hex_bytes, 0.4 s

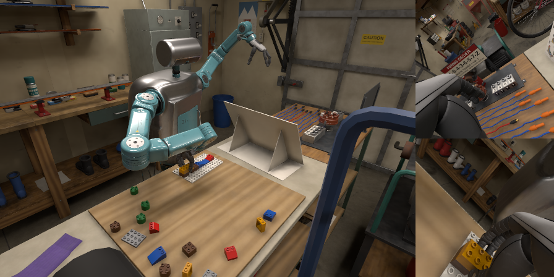R -93 602 910, 0 100 1, -76 -1 65, 30, tips 14 24 124, 24 69 125, 5 69 125. L 307 250 1507, 0 100 0, -89 0 46, 96, tips 15 12 123, 21 -106 124, 4 -106 125. Base. Camera 657, 0 45 89, 100 -1 0

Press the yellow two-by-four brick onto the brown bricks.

7FE8057FA8008008008FD80A7AE80180185180280D86B805800800800800800800000800800800800800800800800800800800800
